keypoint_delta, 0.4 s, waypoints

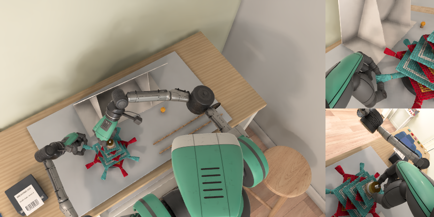R -120 1284 532, 1 100 2, -59 2 -81, 9, tips 14 29 124, 16 62 125, 6 44 72, -10 40 63, -21 39 57. L -230 1419 555, 57 82 -6, -9 -1 -100, 6, tips 16 -31 107, 18 -57 110, 6 -45 63, -10 -43 55, -22 -42 51. Base. Camera 2261, 7 88 47, 100 -8 0

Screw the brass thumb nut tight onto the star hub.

R504498501501500477495499520t505522493i504478491m500500495r500500495l501501497 L501499500500501505500501494t498494495i504517490m500500500r500500500l501500500 B500500500
